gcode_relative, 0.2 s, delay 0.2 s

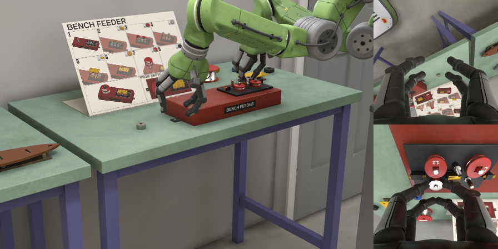R 514 -3 88, 34 1 -94, -3 100 0, 22, tips 18 -18 146, 18 20 146, -18 6 142, -18 -6 142. L 241 481 144, 40 3 -91, 42 88 22, 44, tips 18 30 147, 18 -30 147, -18 -30 147, -18 30 146. Base. Camera -848 1285 569, 75 -58 -33, -61 -79 0

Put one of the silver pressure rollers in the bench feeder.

T1 G91 G1 X0.0 Y0.0 Z0.0 A0.0 B0.0 C0.0 S7.1
T1 M100 (thumb) 0.0 -2.5 0.9
T1 M100 (index) 0.0 3.9 2.5
T1 M100 (middle) 0.0 1.6 0.7
T1 M100 (ring) 0.0 -1.6 0.8
T2 G91 G1 X0.0 Y0.0 Z0.0 A0.0 B0.0 C0.0 S42.7
T2 M100 (thumb) 0.0 -1.1 0.0
T2 M100 (index) 0.0 2.0 -0.1
T2 M100 (middle) 0.0 1.9 -0.1
T2 M100 (ring) 0.0 -1.1 0.0
